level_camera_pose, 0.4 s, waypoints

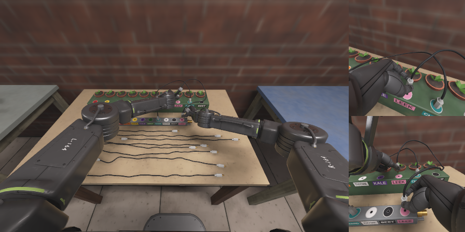R 50 518 495, -64 72 27, 35 -4 94, 2, tips 9 29 104, 14 48 106, 5 38 52, -9 36 47, -18 35 43. L 20 481 611, 60 65 46, 59 3 -80, 2, tips 12 -29 104, 14 -50 106, 6 -38 53, -8 -37 46, -18 -35 42. Base. Camera 1407, 0 73 68, 100 0 0
R513629374436572527535496594002t500500500i500500500m500500500r500500500l500500500 L505620403560565546559503420002t500500500i500500500m500500500r500500500l500500500 B500500500

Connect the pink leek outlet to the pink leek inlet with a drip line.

R512634374436572528536496593000t507512496i501489496l501499501 L505623403560565547559503420000t502488496i500511496l501501501
